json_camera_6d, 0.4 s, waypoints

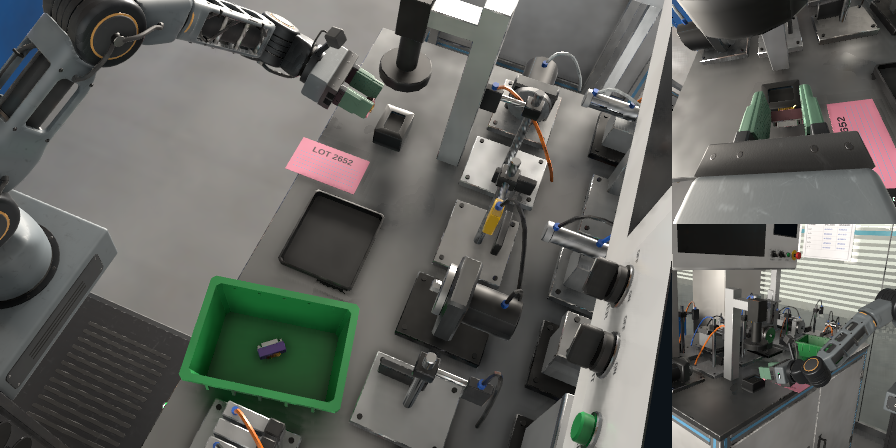R 55 -214 1105, 86 51 8, -39 75 -53, 38. Camera 1769, 6 -53 -85
{"arm": {"position": [0.055, -0.214, 1.105], "rotation": [0.328, -0.419, -0.847, -0.394, 0.754, -0.526], "gripper": 0.038}}

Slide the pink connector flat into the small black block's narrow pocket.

{"arm": {"position": [0.056, -0.222, 1.109], "rotation": [0.326, -0.419, -0.847, -0.393, 0.755, -0.524], "gripper": 0.028}}
